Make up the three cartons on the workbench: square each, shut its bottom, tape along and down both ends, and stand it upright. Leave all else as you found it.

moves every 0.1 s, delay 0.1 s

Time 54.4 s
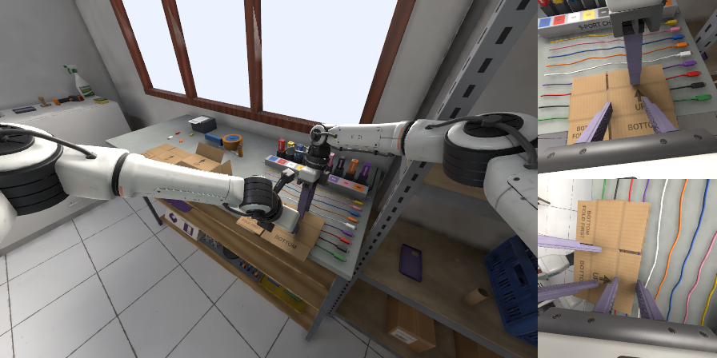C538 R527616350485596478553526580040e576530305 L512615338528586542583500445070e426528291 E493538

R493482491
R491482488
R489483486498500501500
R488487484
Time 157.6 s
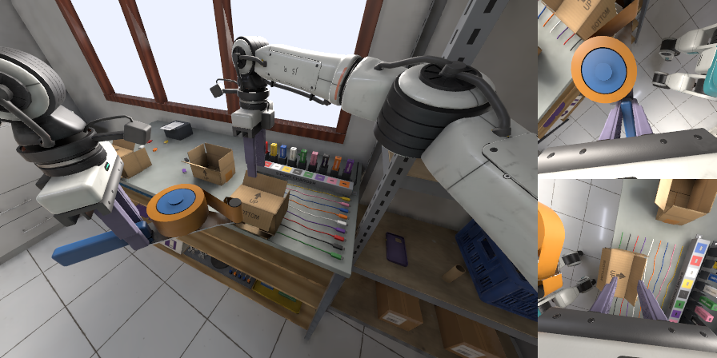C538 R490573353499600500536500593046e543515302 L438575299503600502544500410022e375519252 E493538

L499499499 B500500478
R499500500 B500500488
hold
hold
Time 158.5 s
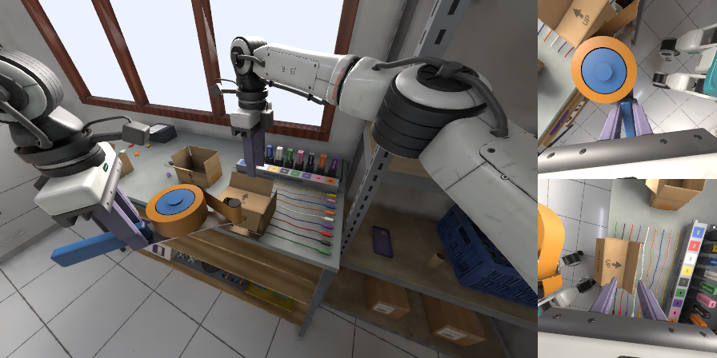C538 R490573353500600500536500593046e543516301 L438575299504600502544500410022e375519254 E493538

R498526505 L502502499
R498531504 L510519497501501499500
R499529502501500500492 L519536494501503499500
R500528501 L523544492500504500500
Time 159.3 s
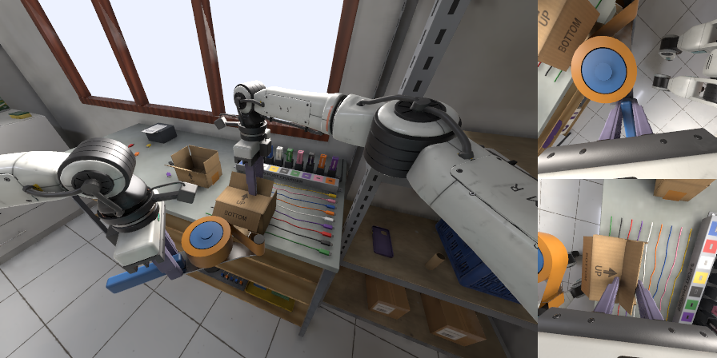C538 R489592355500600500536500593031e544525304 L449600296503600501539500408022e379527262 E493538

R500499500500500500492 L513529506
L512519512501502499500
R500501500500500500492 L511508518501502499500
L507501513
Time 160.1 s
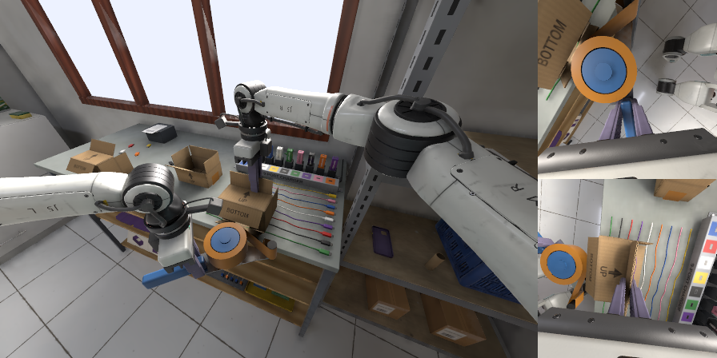C538 R489591355500600500536500593003e544525304 L456612302503600502537500407022e386532270 E493538

R500501500500500500497
hold
L500498499
hold
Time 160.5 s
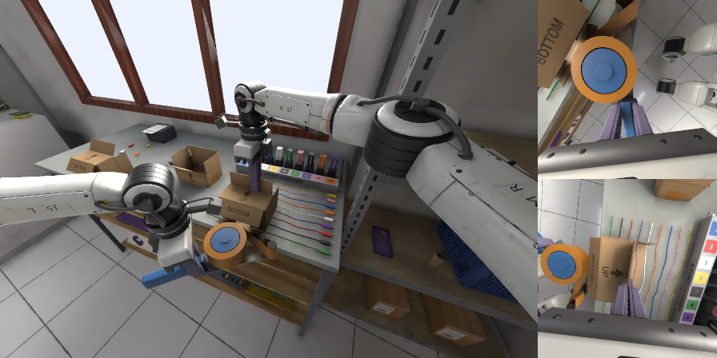C538 R489591355500600499536501593002e544525304 L456611302503600502537500407022e386532270 E493538

hold
L500499501
hold
R500502500 L497499504
R500504500 L490499510
R500505500 L485499515500499499500
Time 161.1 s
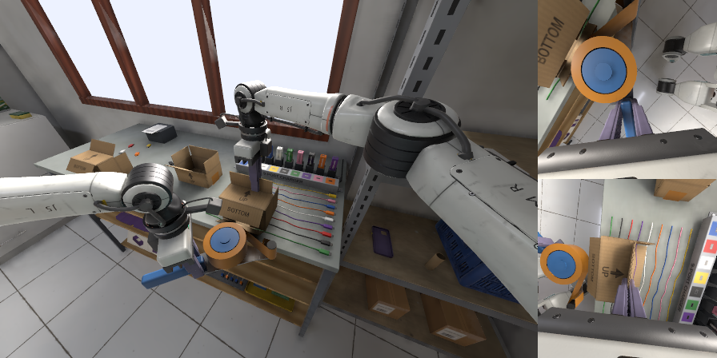C538 R489592355500600499536501593002e544525304 L455611303503600502537500407022e386532270 E493538

R499505501 L483499517500498499500
L483499517501498500500
R498505501 L484499516501498500500
L486498513501495499500
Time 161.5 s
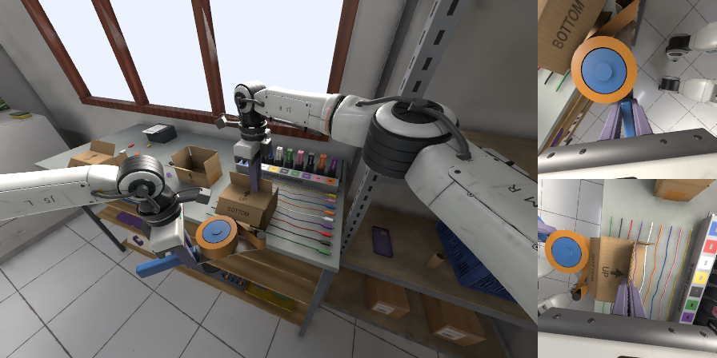C538 R489592355500600500536500593002e544525304 L448612309503600501538500408022e383533268 E493538

L489497508501490499500
L489497504501487499500
L488498502501487499500
L485499501501488499500
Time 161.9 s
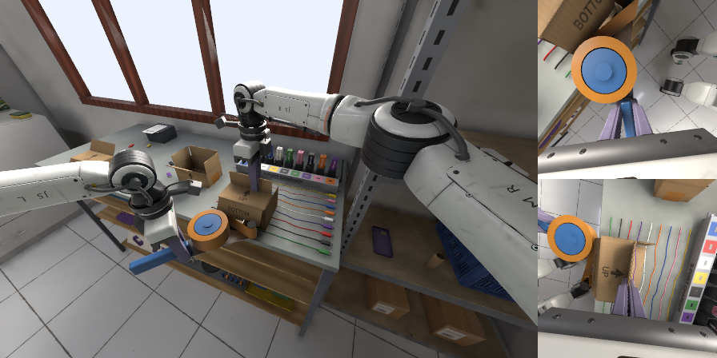C538 R489592356500600500537500593002e543525304 L442611313503600502549500413022e381533266 E493538

L483498501501489500500
L482498501501490499500e492498489
L481498502501490499500e491496487
L481499502502489499500
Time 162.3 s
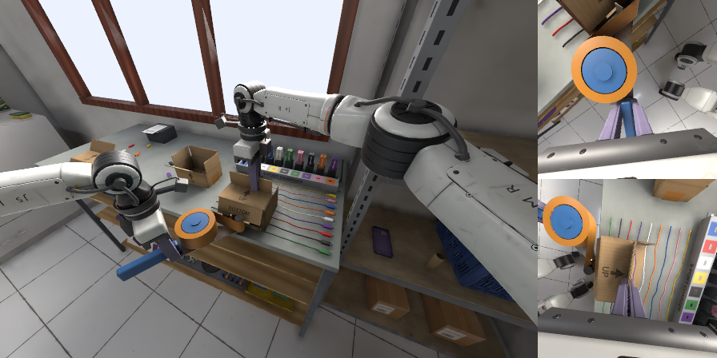C538 R489592356500600500537500593002e543525304 L436611312503600502559500420022e378533262 E493538

L482499502502489499500
L489498505501490499500
L502498510501491500500
R499505499500499500500 L509498511501492500500
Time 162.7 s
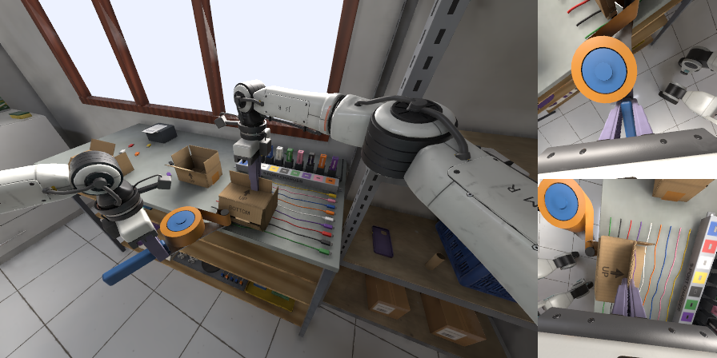C537 R489591356500600500537500593002e543525304 L428611312503600502570500429022e375533257 E493538

L506499507
L504499504501499500500
L508499503501502500500
L512499503501504500500
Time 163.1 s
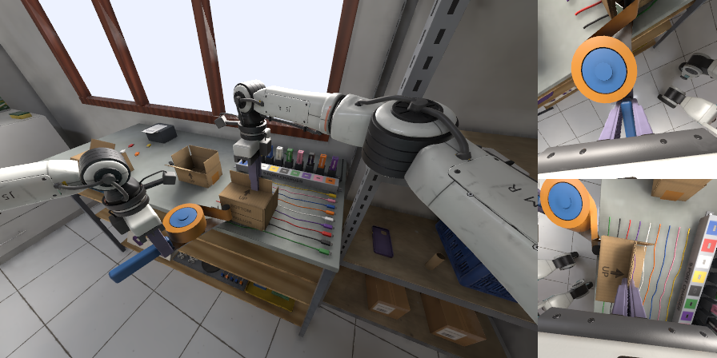C538 R489591356500600501538499593002e544525304 L430611315503600503573500432022e377533260 E493538

L513499503501504499500
L507499508501507499500
L497499518501512500500
L490499525502516500500
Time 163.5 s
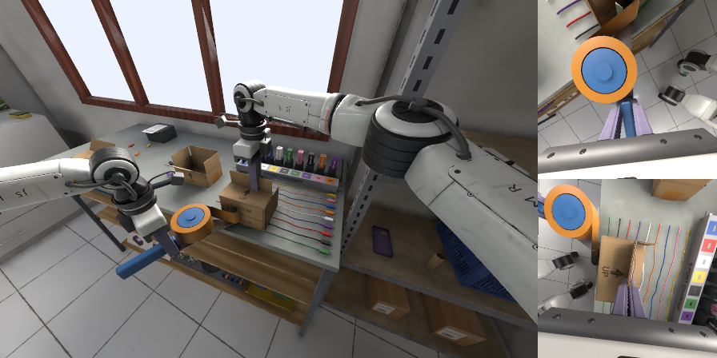C538 R489591356500600501537499593002e543525304 L434611316503600502566499425022e379533262 E493538

L489499528502517500500
L491499528501517500500
L493499528501517500500
L494499528502517500500
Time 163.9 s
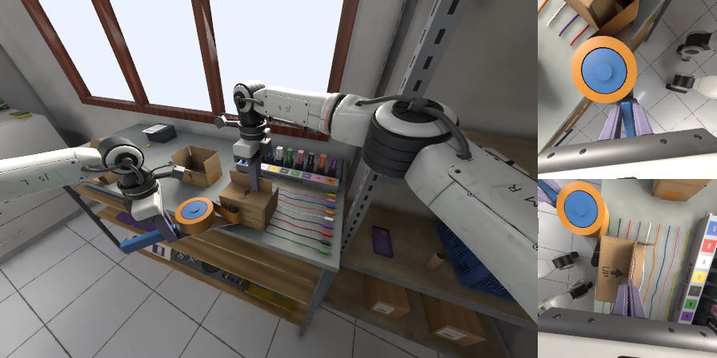C538 R489591356500600501537499593002e543525304 L429611327503600501544499410022e382534267 E493538

L495499528502517500500
L498499523501513499500
L502499513
L499499500502500499500
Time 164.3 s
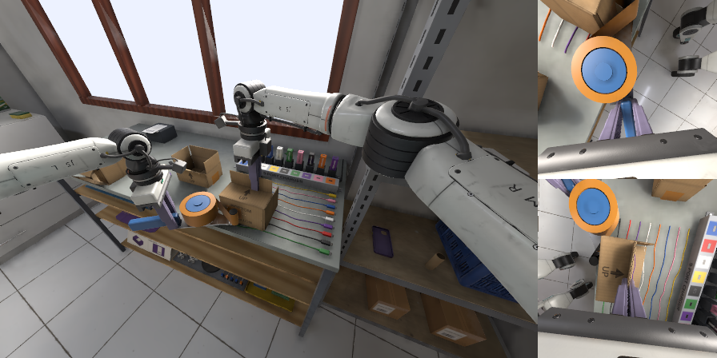C538 R489591356500600501538499593002e544525304 L426611337503600500520499402022e388535272 E493538

L490498488
L477498482501495499500
L468499485500490499500e481496480
L466499491500486499500
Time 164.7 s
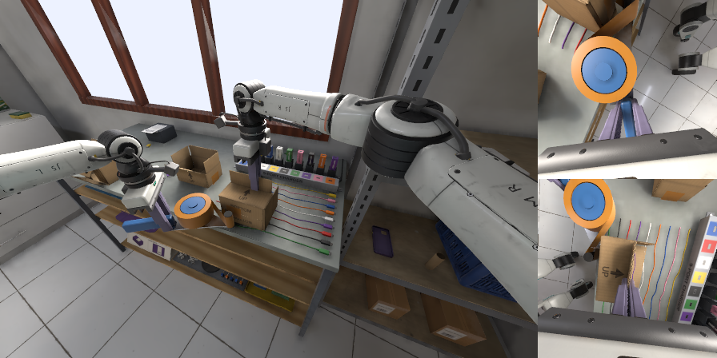C538 R489591356500600500537500593002e543525304 L423611335503600502520501402022e383535267 E493538

L468499495500484499500
L477499501500486499500
L493499510500491499500
L506499517500495500500
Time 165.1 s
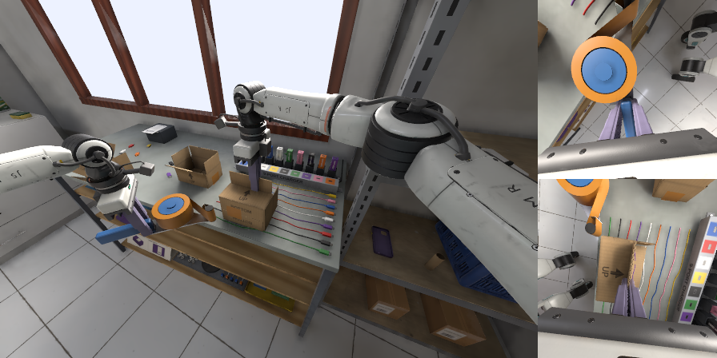C538 R489592356500600501537499593002e544525304 L408611331504600502543500410022e378535261 E493538

L512499521501496500500
L513499523501497500500
L514499523501497499500
L511499517
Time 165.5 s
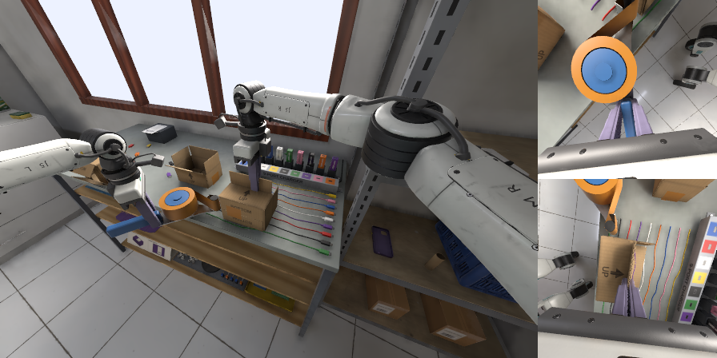C538 R489592356500600500537500593002e543525304 L412611340503600501549500413022e384535269 E493538

L505499508
hold
L500498501
hold
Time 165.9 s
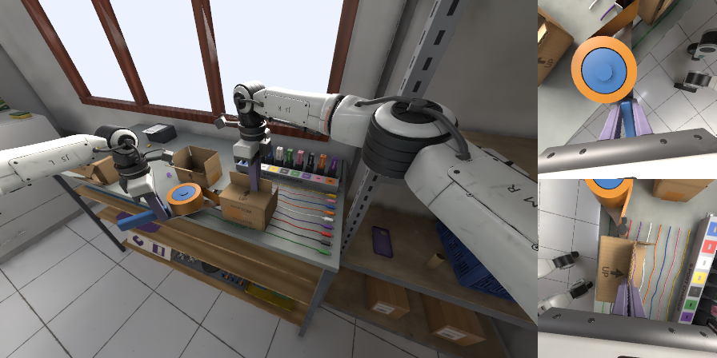C538 R489592356500600500537500593002e543525304 L415611344503600502550500414022e388535272 E493538

L503498500
L508499499
L511499498
L512499498
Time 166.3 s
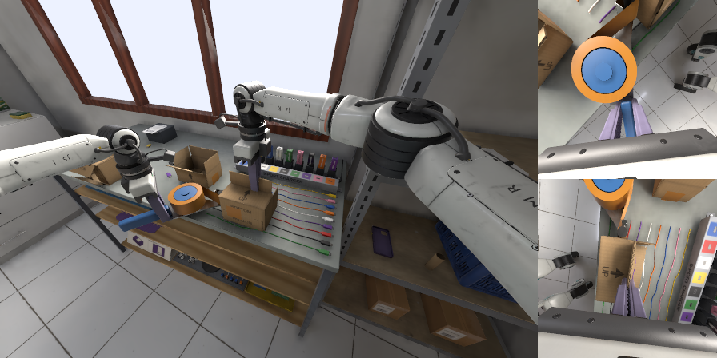C538 R489592356500600500537500593002e543525304 L416611344503600502550500414022e388535273 E493538

L509499493
L503499486
L498499480
L495499477
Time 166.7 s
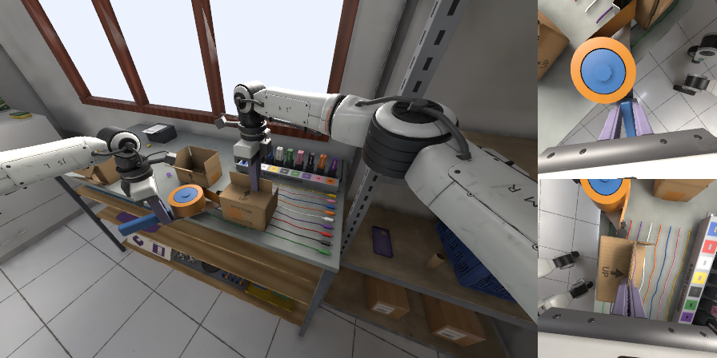C538 R489592356500600500536500593002e544525304 L418611341503600503553501415022e386535271 E493538

L493500478500502498500
L490500479500499498500
L493499476500494499500
L503499469500489500500
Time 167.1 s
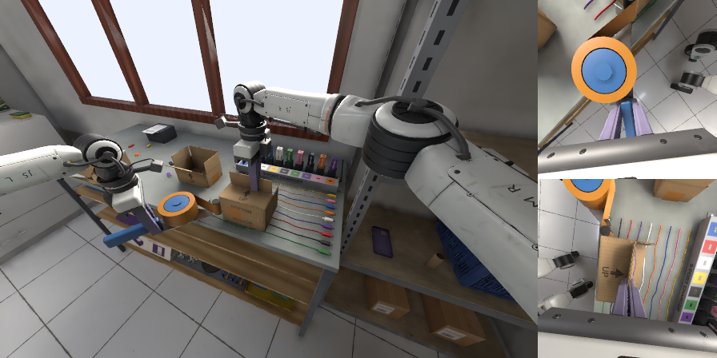C538 R489592356500600500536500593002e543525304 L414611330504600503555500416022e379535263 E493538

L517499465500485499500e489494483
L527499467500482499500e494495490
L530499475500483499500e500497499
L526499486500485499500e505499507
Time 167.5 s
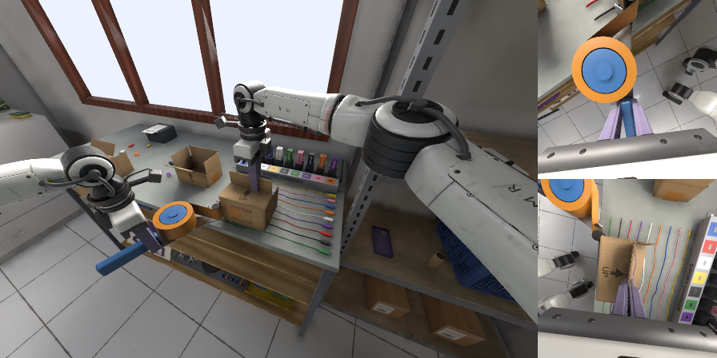C538 R489592356500600500536500593002e543525304 L422611316502600504573501431022e374533256 E493538

L527499489500485499500e506498508
L534499484501484498500e508499510
L539498480501482499500
L542497480501482499500
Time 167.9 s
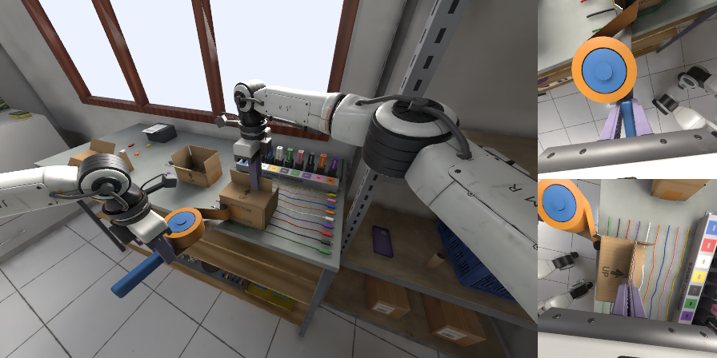C538 R489591356500600501538499593002e543525304 L435611308502600503586500449022e376532259 E493538

L543498481501482499500
L544499483501483499500
L545499485501483499500
L547498486501483499500e532494529
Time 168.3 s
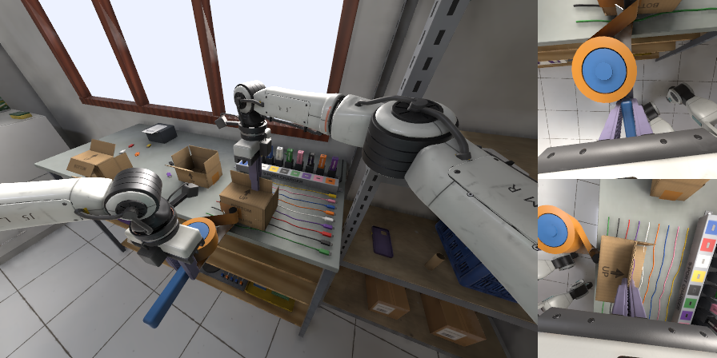C538 R489591356500600501538499593002e544525304 L453611299501600504597500474022e383532267 E493538

L548498488501483499500
L548498490501484499500
L548498492501485499500
L548498493501485499500
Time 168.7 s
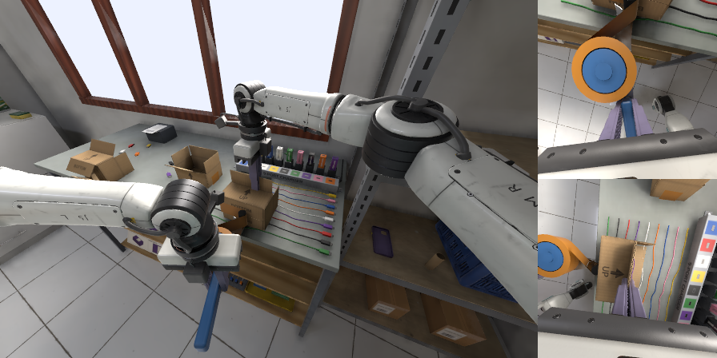C538 R489591356500600501538499593002e543525304 L472611292500600503600500501022e397530279 E493538

L548499495502485499500
L549499497502485499500
L549499498501485499500
L548499499501486499500
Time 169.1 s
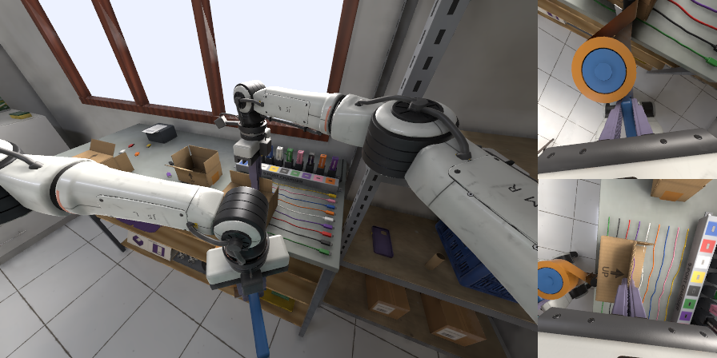C538 R489591356500600501537499593002e543525304 L490611289499600504597500524022e417531289 E493538

L543499498501488500500
L536498494501490500500
L528498496501494500500
L521499504501496500500
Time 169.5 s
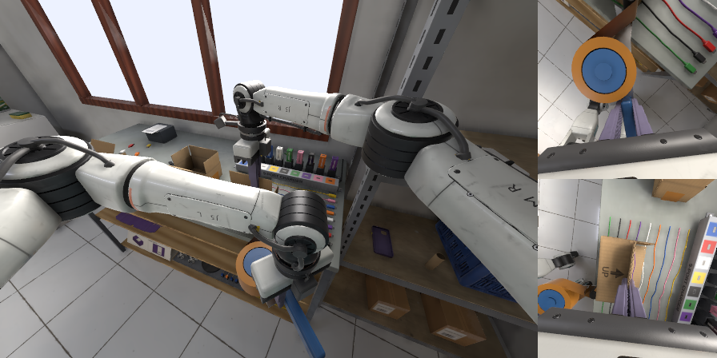C538 R489591356500600501536499593002e543525304 L510611286499600503590500545022e435532292 E493538

L513499510
L503499510501499500500
L496499509
L493499509
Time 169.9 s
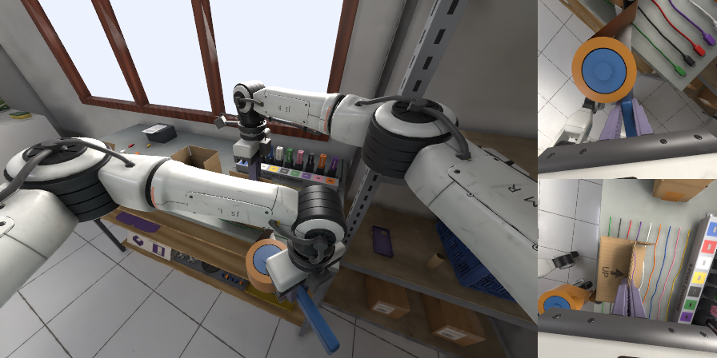C538 R489591356500600501536499593002e543525304 L514611289499600503588499547022e440533292 E493538

L495499510
L498499514501500501500
L500499516501500502500
L501499516
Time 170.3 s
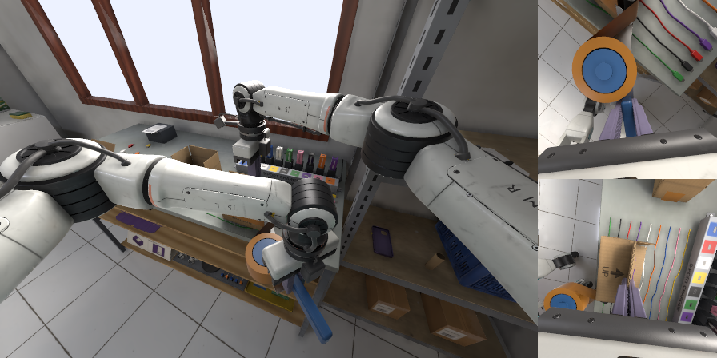C538 R489591356500600501537499593002e543525304 L513611294500600503590499544022e439533292 E493538

L500499516501500501500
L500499516
L495499512501503501500
L484499504501509501500
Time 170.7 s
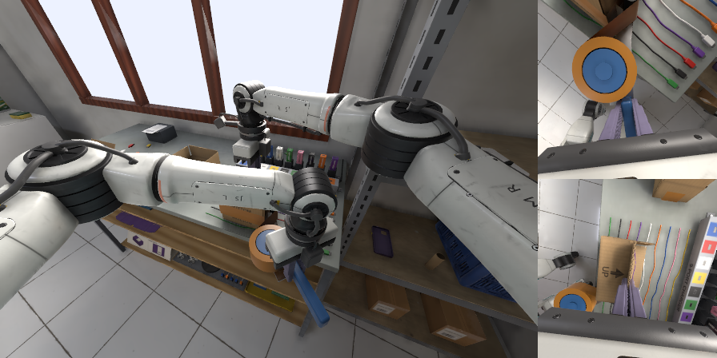C538 R489591356500600500536500593002e543525304 L514611300499600503591499541022e440533292 E493538

L476499498501513501500
L473499497501514501500
L479499500501510501500
L489499502
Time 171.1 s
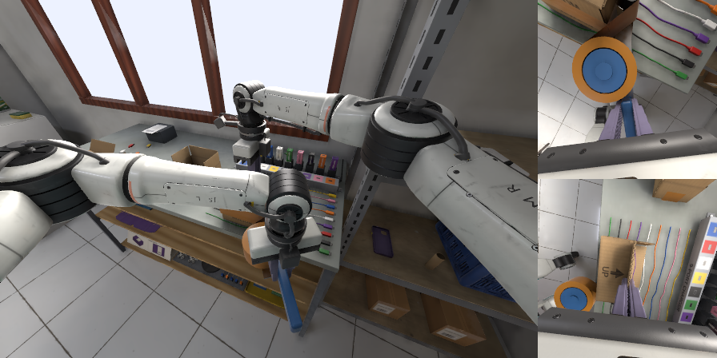C538 R489591356500600500536500593002e543525304 L505611298500600504598499519022e431533292 E493538

L499499501
L507499497
L514499493501497501500
L517499491501498501500e519495501
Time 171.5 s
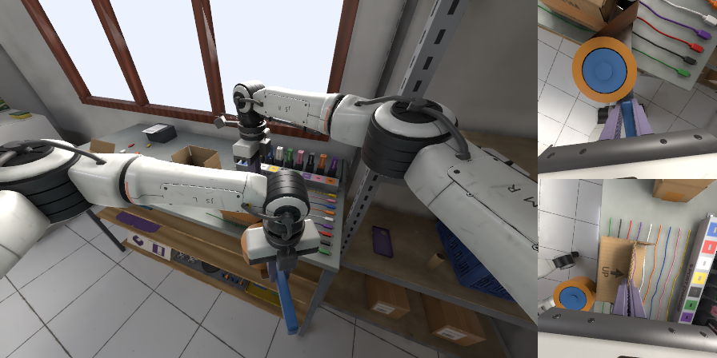C538 R489591356500600500537500593002e543525304 L506611297500600504598500520022e431533292 E493538

L517499484501494500500
L517498472501485500500
L511497467501482500500
L498496475501485501500
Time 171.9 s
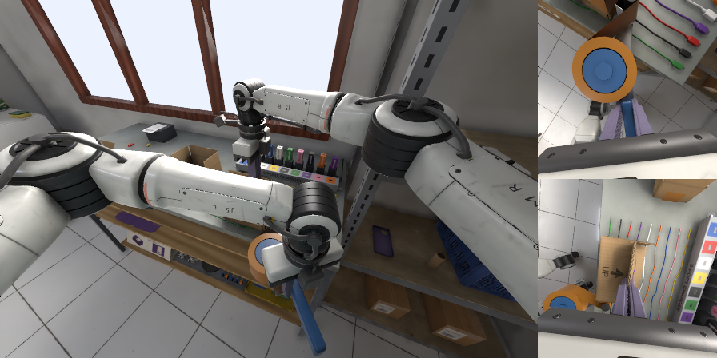C538 R489591356500600500536500593002e543524304 L512610290499600504595500531022e439531292 E493538

L478493489
L458490504500501500500
L446488512500506500500
L443487514500507501500
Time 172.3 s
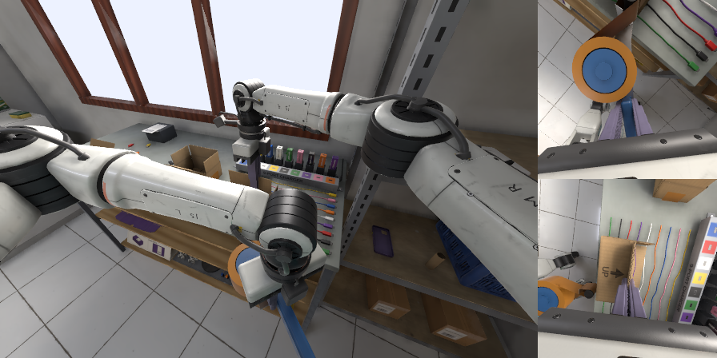C538 R489591356500600500536500593002e543525304 L501607285499600505591499541022e431529291 E493538

L444485514500508502500
L445482513500510502500
L446479513500511502500
L446478513501512502500
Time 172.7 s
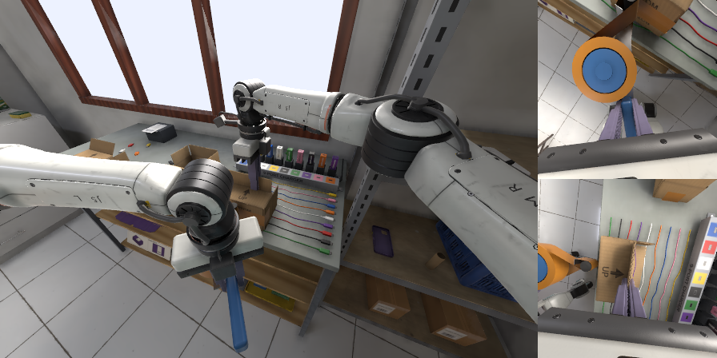C538 R489591356500600500536500593002e543525304 L477600290500600504596499528022e405527283 E493538

L447477514501513501500e456491466
L447478514501513501500
L448478516501513501500
L450478518501513502500
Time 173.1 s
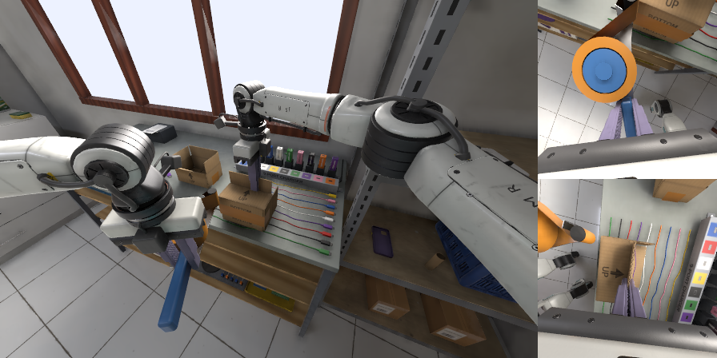C538 R489591356500600500536500593002e543525304 L454592296501600504600499509022e385525268 E493538

L455479521501513502500
L461482525501512501500
L468484530501511501500
L475485534501511501500
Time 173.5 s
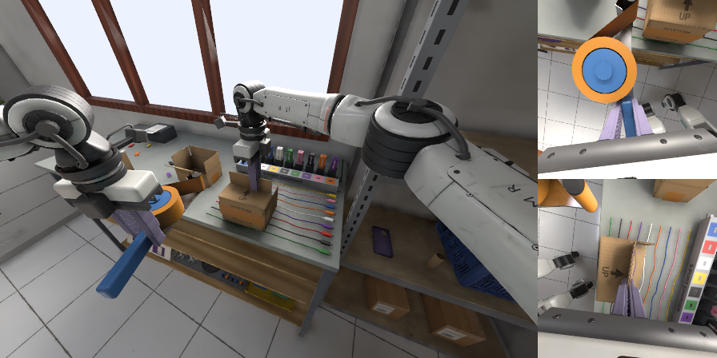C538 R489591356500600500536500593002e543525304 L435583306501600504600499490022e376526257 E493538

L480487537501511501500
L483488539502510501500
L483488539502510501500e512493514
L484487540502510501500e514492515
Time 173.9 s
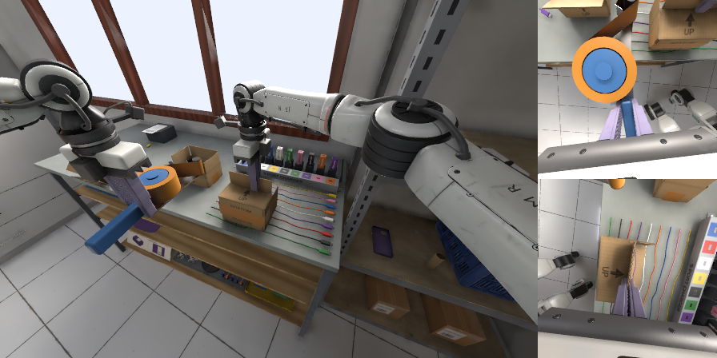C538 R489591356500600500536500593002e543525304 L426578321501600503597499475022e379525261 E493538

L488490532502508501500e512496513
L494496516e506497506
hold
hold
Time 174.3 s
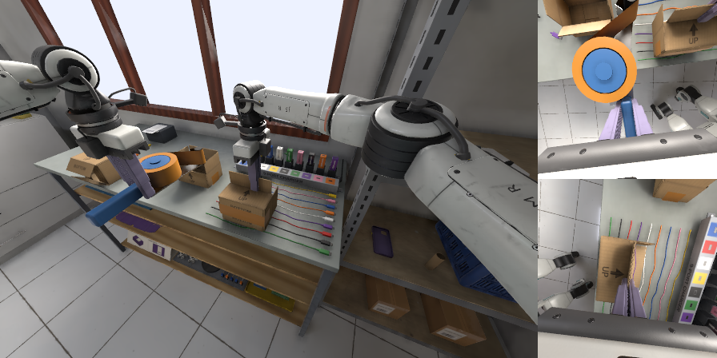C538 R489591356500600500536500593002e543525304 L421575332501600503594500466022e384523266 E493538

hold
R499496498
R499487496
R499480495502500499500
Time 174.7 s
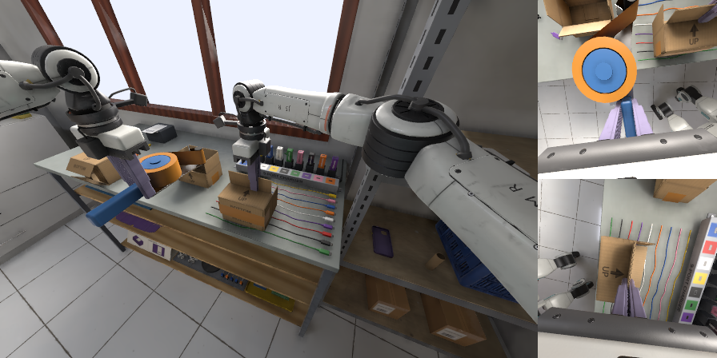C538 R488590355500600500536500593002e543525304 L422576331501600504594500466022e383523266 E493538

R498482495504500498500
R498491494509500496500
R498500493513500495500
R497505492516500494500
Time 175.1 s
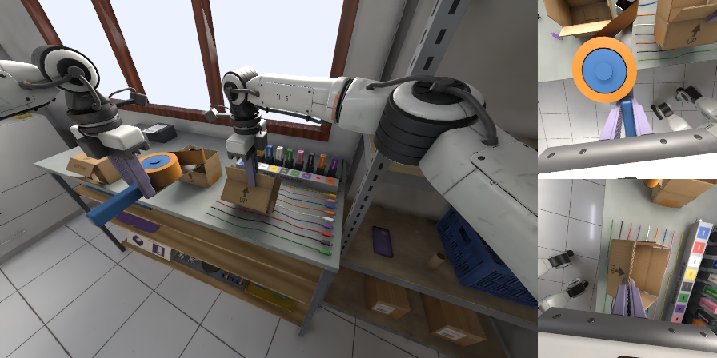C538 R488585353503600507536492593002e546519303 L422575332501600504594500466022e383523266 E493538

R497506491517500494500
R496508489517500493500
R496510488517500493500
R495511488518500493500
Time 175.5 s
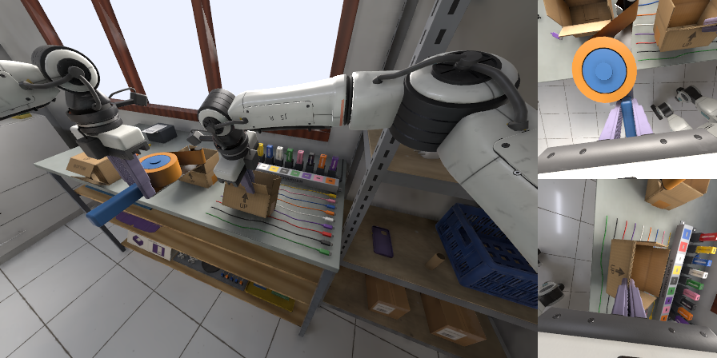C538 R486588348514593535533462586002e548513301 L422575332501600504594500466022e383523266 E493538

R496511488518500494500
R496513488517500494500
R496514490516500493500
R497513493514500494500
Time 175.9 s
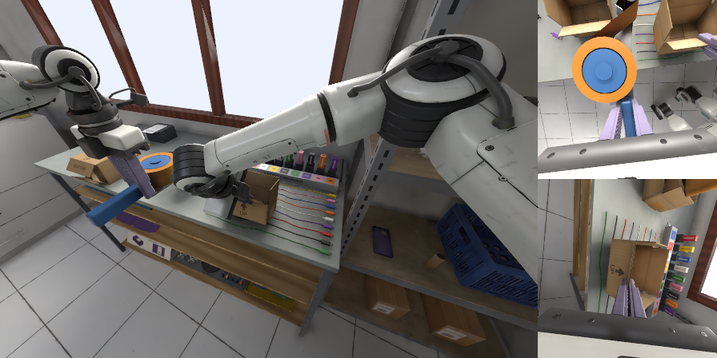C538 R484593344522578558528438573002e540511299 L422575332501600504594500466022e383523266 E493538

R499511495512500496500
R500510496510500497500e485516500
R499510497509500496500e489522503
hold
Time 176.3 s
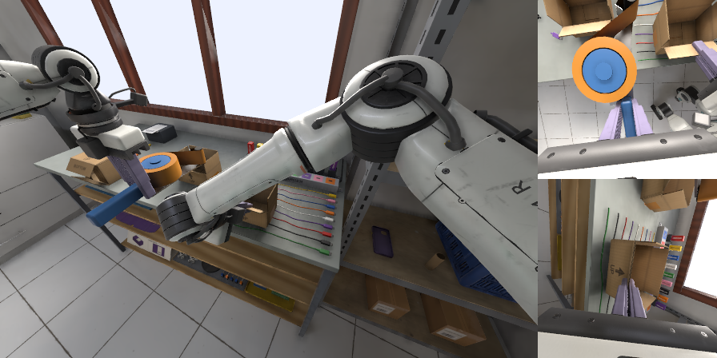C538 R484598342527566570524425562002e530515297 L422575332501600504594500466022e383523266 E493538

R500502499
R501500500500501500500
R500500500
hold
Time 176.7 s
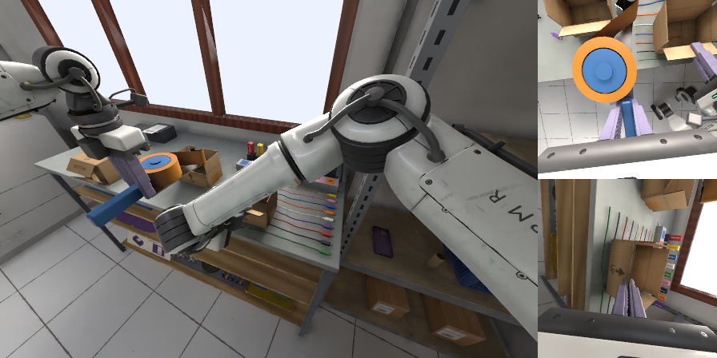C538 R484600341529563573523422558002e528518297 L422576332501600504594500466022e383523266 E493538

R500500499500500500523
hold
hold
hold
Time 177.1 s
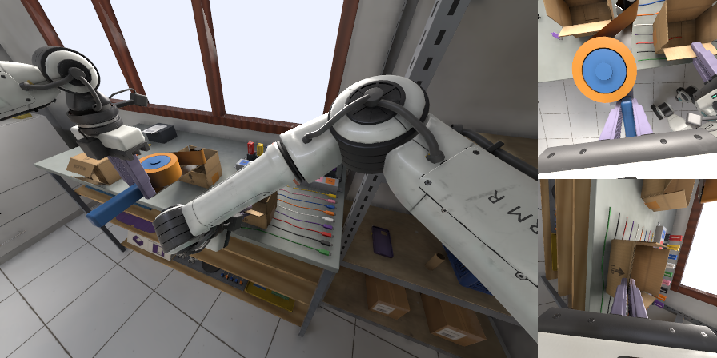C538 R483600341529563573523422558016e528519297 L422576332501600504594500466022e383523266 E493538

hold
hold
hold
hold
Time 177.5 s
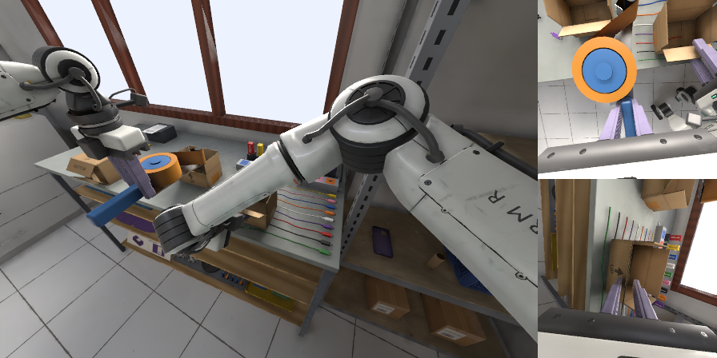C538 R483600341529563573523422558025e528519297 L422576332501600504594500466022e383523266 E493538

R499498498
R495488486
R490476474
R489467471
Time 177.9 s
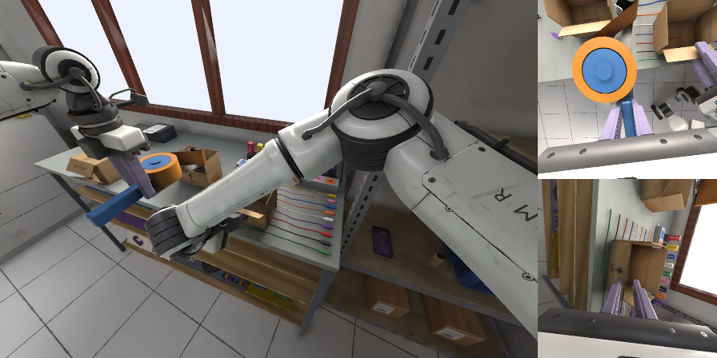C538 R482596337528563573523422558025e528517296 L422576331501600503594500466022e383523266 E493538

R491462475
R494455484
R497452492499500500521
R501460501495500502500
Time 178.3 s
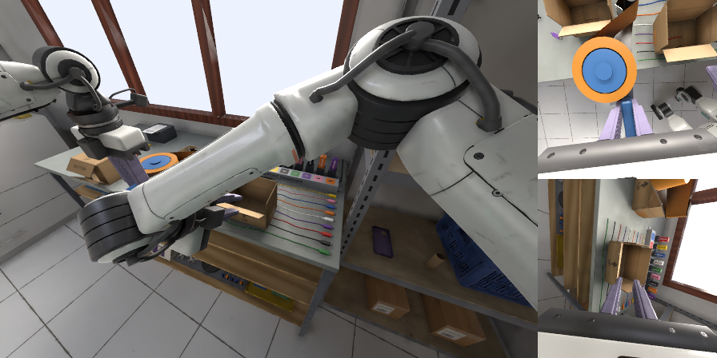C538 R478578328528563573523422558025e527508292 L422576332501600504594500466022e383523266 E493538

R505473509490500504500 L501498498501501500500
R509489518483500507500 L507498488502508499500
R511501524478500508500 L512497477502516499500
R512506527476500509500 L514498471501520500500
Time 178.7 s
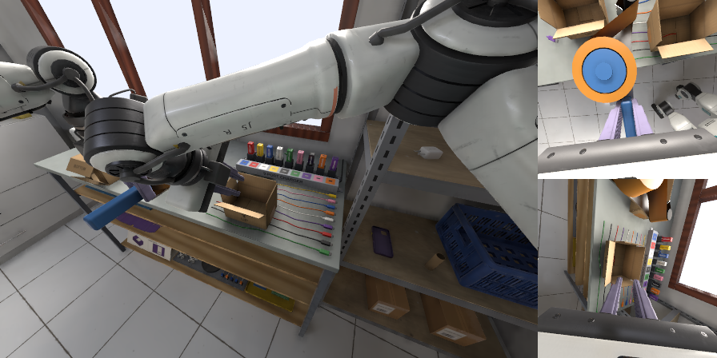C538 R480569332524575562527433570025e538503294 L423576329502600504592500461022e382523264 E493538

R512507528476500510500 L514498470501520500500
R513506528476500510500 L515498470501520499500
R512504526476500509500 L515498470500520499500
R510503523479500508500 L513498473500518499500
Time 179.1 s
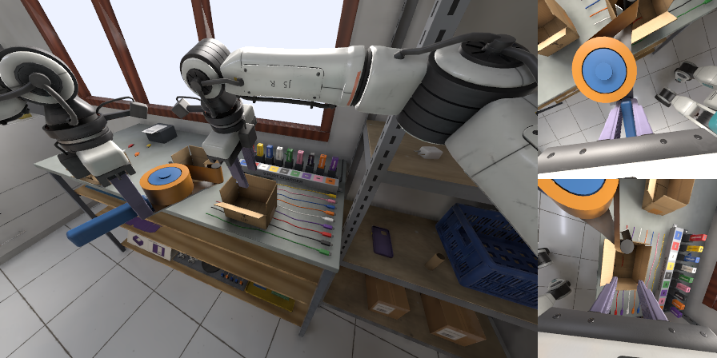C538 R486571344512595530535468588046e549511301 L429575316503600505576501435022e377524259 E493538

R509503521482500507500 L511498476501515499500
R508502516486499506500 L511498476501515499500
R505501509493500503500 L513498473501518499500
L512499475500516499500
